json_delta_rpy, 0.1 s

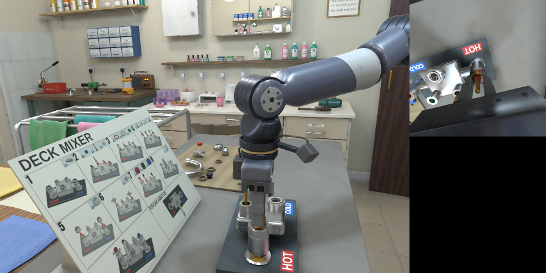R 558 410 108, 0 0 -100, -6 100 0, 23. Base. Camera 473 920 416, 33 -90 -28, -94 -33 -4

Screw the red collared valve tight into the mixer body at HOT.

{"arm": {"position": {"x": 0.2, "y": 0.0, "z": 1.1}, "rotation": {"roll": 0.0, "pitch": 0.0, "yaw": -12.0}, "grip": 0.00}}
